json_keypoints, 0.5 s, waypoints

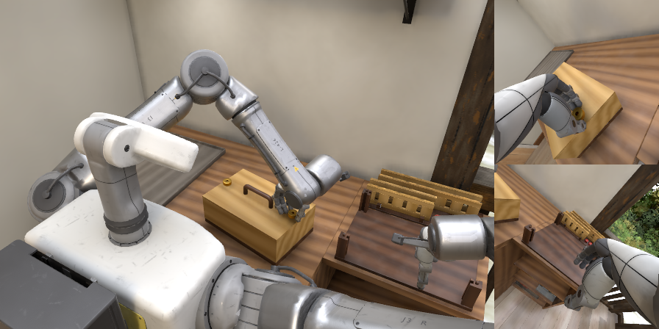R 447 -443 175, 0 0 -100, 100 9 0, 70, tips 12 8 134, 25 94 136, 6 94 135, -11 94 131. L 531 -97 129, 0 -1 -100, -47 -89 1, 30, tips 15 -28 134, 25 -74 135, 7 -74 136, -11 -74 131. Base. Camera -244 -403 866, 71 42 -57, 50 -87 -2
{"right": {"points": [447.2, -442.8, 295.5, 402.7, -446.9, 175.4, 492.0, -438.5, 175.5], "thumb": [11.6, 7.9, 133.9], "index": [24.7, 94.1, 135.7], "middle": [6.4, 93.5, 135.3], "ring": [-11.3, 94.2, 131.3]}, "left": {"points": [530.7, -96.1, 248.9, 518.9, -118.9, 129.1, 542.2, -74.7, 128.8], "thumb": [14.7, -27.5, 134.5], "index": [24.8, -73.7, 135.4], "middle": [7.0, -73.7, 135.6], "ring": [-10.9, -73.9, 131.1]}, "base": [0.0, 0.0, 0.000]}

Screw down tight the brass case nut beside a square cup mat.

{"right": {"points": [446.1, -442.3, 296.1, 401.6, -446.4, 176.0, 491.0, -438.0, 176.2], "thumb": [11.4, 7.4, 133.8], "middle": [6.5, 93.4, 135.3], "ring": [-11.3, 94.4, 131.3]}, "left": {"points": [528.4, -95.4, 249.3, 517.4, -115.4, 129.3, 538.8, -74.2, 129.4], "thumb": [15.2, -31.0, 134.5], "index": [24.8, -71.6, 135.5], "middle": [7.0, -70.7, 135.6], "ring": [-10.9, -72.4, 131.1]}, "base": [0.1, 0.1, 0.000]}
